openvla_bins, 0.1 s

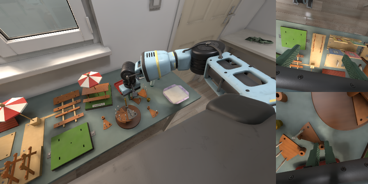R -45 34 618, 0 63 78, -83 43 -35, 14. L -441 188 148, 0 62 78, -90 34 -27, 110. Base. Head -26 51. Camera 524, 0 -62 -78

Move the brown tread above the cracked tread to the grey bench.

128 128 128 128 128 128 79 128 128 128 128 128 128 255 128 128 128 128 128
